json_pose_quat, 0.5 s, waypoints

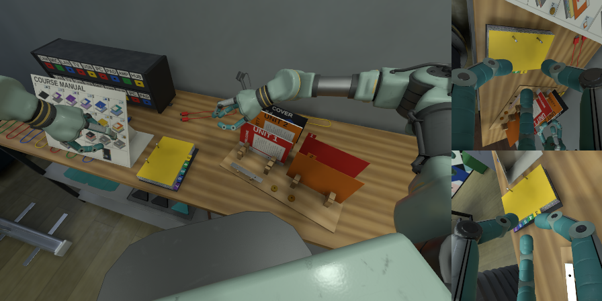R 559 -103 227, 27 78 -57, 4 -60 -80, 24, tips 0 -20 146, 17 10 146, -18 10 146. L 546 254 235, 30 -34 -89, 94 25 23, 40, tips 0 28 147, 24 -14 146, -24 -14 146. Base. Head -13 52. Camera 99 -17 653, 60 -14 -79, -23 -97 0
{"right": {"position": [0.559, -0.103, 0.227], "rotation": [0.444, -0.885, 0.041, -0.130], "gripper": 0.024, "thumb": [0.000, -0.020, 0.146], "index": [0.017, 0.010, 0.146], "middle": [-0.018, 0.010, 0.146]}, "left": {"position": [0.546, 0.254, 0.235], "rotation": [0.230, 0.610, 0.757, -0.036], "gripper": 0.040, "thumb": [0.000, 0.028, 0.147], "index": [0.024, -0.014, 0.146], "middle": [-0.024, -0.014, 0.146]}, "base": [0.000, 0.000, 0.000], "head": [-0.228, 0.909]}

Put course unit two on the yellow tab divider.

{"right": {"position": [0.570, -0.210, 0.270], "rotation": [0.191, -0.965, -0.154, -0.090], "middle": [-0.017, 0.010, 0.146]}, "left": {"index": [0.024, -0.014, 0.147], "middle": [-0.024, -0.014, 0.147]}}
